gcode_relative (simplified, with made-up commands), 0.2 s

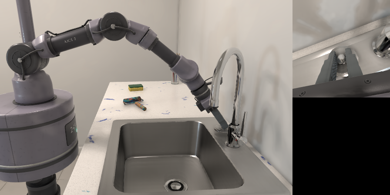R 779 -51 951, 58 -9 -81, -16 -99 0, 20. Camera 421 -885 1331, 5 95 -30, 100 -6 -1

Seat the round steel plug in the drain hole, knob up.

G91 G1 X-7.3 Y1.4 Z16.8 A0.0 B0.0 C0.0 S0.0
